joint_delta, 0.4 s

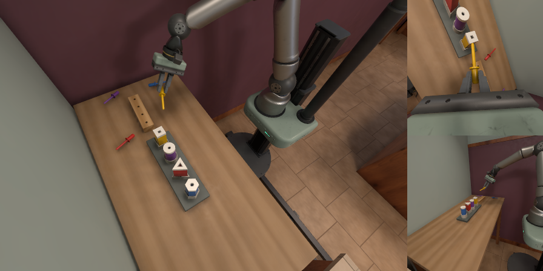R joints 76 17 56 105 12 43 73, 540 -176 214, 48 19 -85, 86 -30 42, 15. Torso joints 492. Base. Camera 731 346 788, -32 -40 -86, -84 54 6

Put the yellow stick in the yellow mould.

R489446554553397362310485 B500500500
